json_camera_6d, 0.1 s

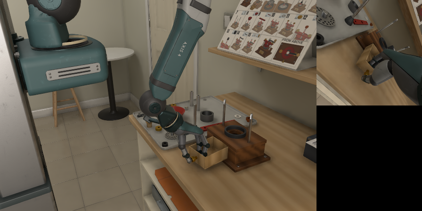R 113 164 830, 16 96 21, 89 -24 39, 20, tips 15 30 124, 21 64 125, 4 66 125. Base. Camera 525, -4 -92 -40
{"arm": {"position": [0.113, 0.164, 0.830], "rotation": [-0.429, -0.119, 0.895, 0.888, -0.237, 0.394], "gripper": 0.020, "thumb": [0.015, 0.030, 0.124], "index": [0.021, 0.064, 0.125], "middle": [0.004, 0.066, 0.125]}, "base": [0.000, 0.000, 0.000]}

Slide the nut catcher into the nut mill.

{"arm": {"position": [0.118, 0.163, 0.832], "rotation": [-0.430, -0.121, 0.895, 0.888, -0.237, 0.394], "gripper": 0.005, "thumb": [0.016, 0.038, 0.122], "index": [0.021, 0.061, 0.124], "middle": [0.004, 0.063, 0.124]}, "base": [0.000, 0.000, 0.000]}
